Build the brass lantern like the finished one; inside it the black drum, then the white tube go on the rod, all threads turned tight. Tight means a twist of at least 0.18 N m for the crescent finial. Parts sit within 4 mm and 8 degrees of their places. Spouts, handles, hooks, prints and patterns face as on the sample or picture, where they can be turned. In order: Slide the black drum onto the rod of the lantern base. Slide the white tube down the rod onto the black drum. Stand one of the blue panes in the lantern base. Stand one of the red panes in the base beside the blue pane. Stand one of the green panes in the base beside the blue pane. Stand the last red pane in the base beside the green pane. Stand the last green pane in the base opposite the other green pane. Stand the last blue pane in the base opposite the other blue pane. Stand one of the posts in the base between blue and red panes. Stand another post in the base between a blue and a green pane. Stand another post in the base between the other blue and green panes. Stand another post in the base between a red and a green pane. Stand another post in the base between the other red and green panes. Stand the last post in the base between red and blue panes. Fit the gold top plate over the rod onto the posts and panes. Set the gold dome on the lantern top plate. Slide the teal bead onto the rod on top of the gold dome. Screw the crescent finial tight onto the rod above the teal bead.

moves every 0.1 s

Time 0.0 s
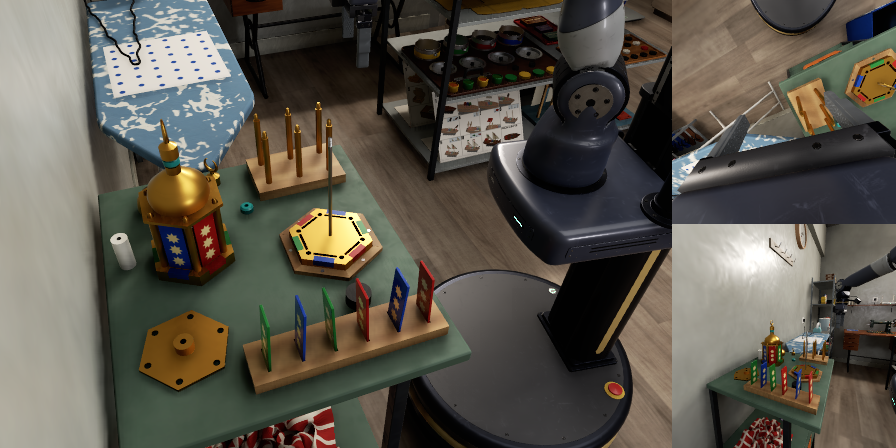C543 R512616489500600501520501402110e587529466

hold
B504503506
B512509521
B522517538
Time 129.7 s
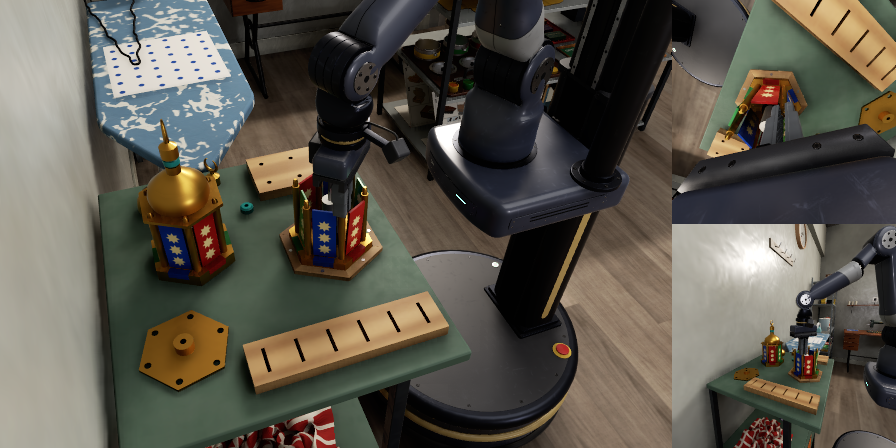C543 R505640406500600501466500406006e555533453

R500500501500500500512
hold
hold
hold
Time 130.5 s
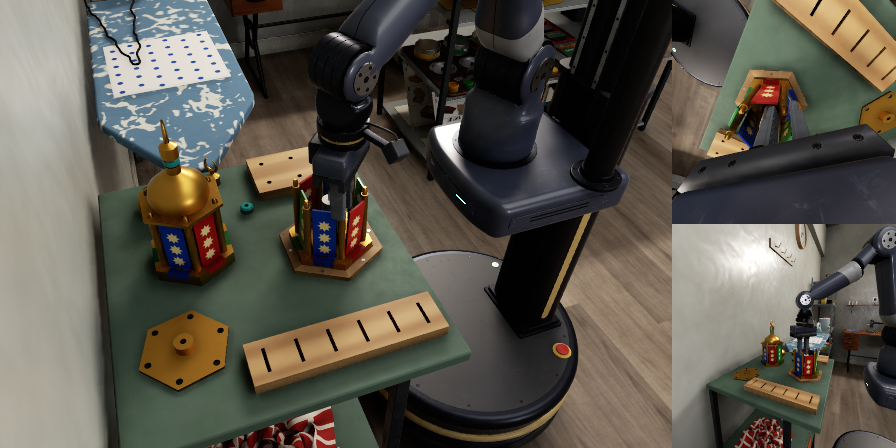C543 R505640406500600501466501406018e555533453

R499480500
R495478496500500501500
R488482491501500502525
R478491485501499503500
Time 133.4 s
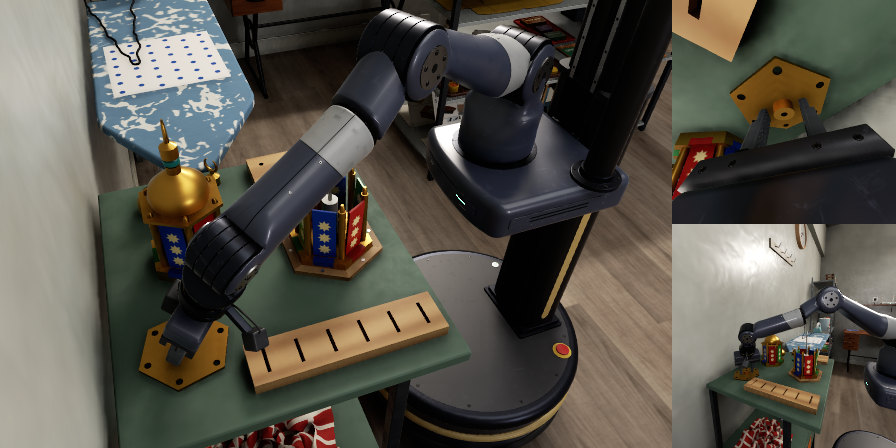C543 R448668366460591512471501404043e524583416

hold
R501498501500500500460
R501498501500500500460
R500499501499500500460
R500499501
R500499501500500500500
hold
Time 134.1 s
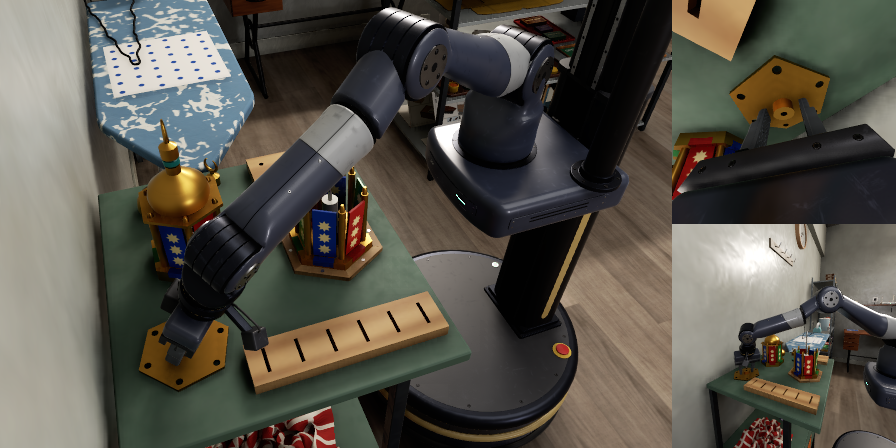C543 R448668366460591512471500404040e524583416

R501499501500500500460
hold
hold
hold
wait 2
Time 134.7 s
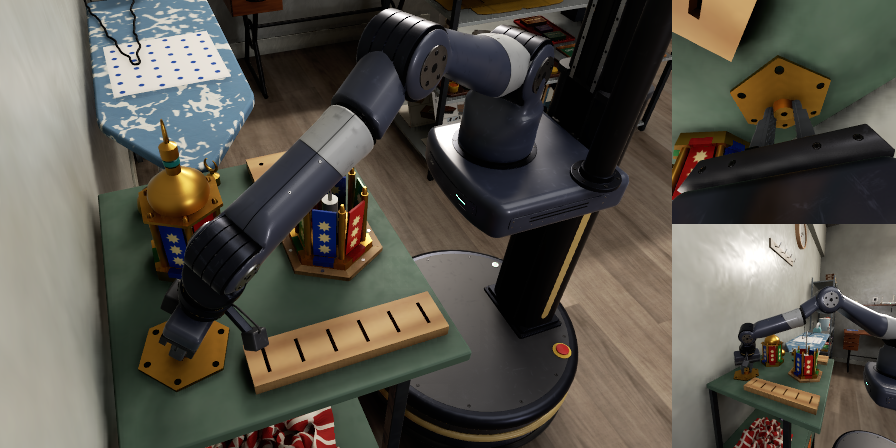C543 R448668366460591512471500404026e524583416

R501488501
R501476501
R501462502
R502454503500499500500
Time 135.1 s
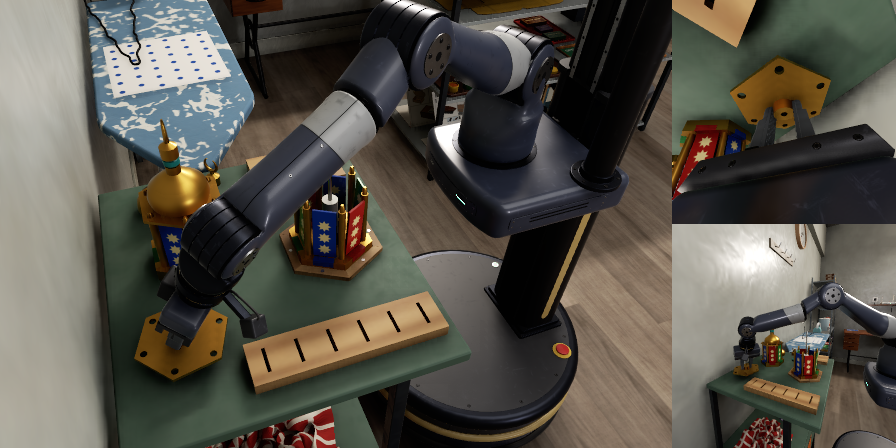C543 R448659366460591512471500404026e526578417

R504449504500497500500
R506448506500496500500
R507451508500496500500
R509455510500496500500
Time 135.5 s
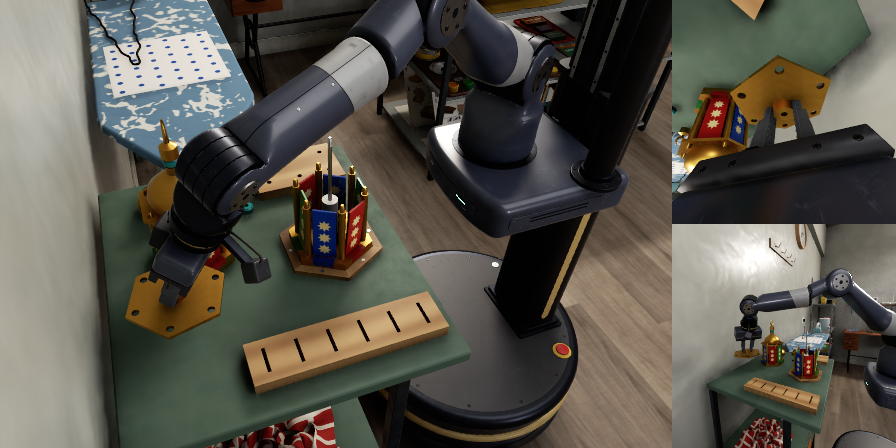C543 R450638368460591510476500403026e530566422

R511459513500497500500
R514462515500497500500
R516466517500496500500
R519471520500496500500
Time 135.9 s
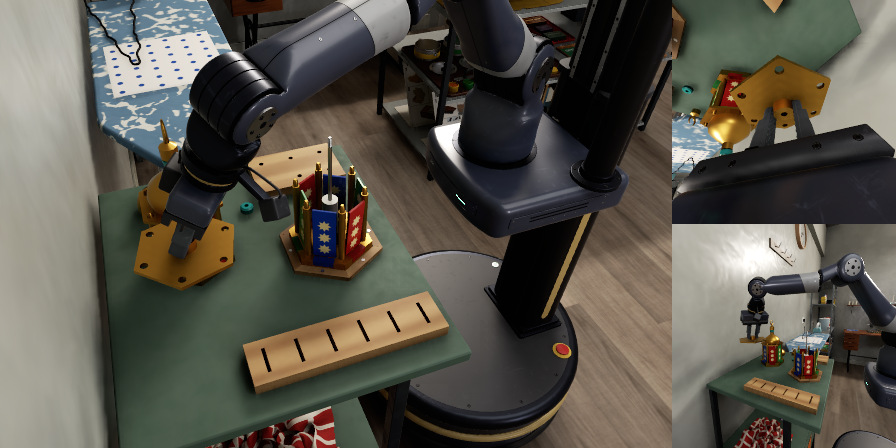C543 R456622374459591508482500402026e536554430

R522477523500497500500
R525481526500497500500
R529483530500496500500
R533484535500496500500
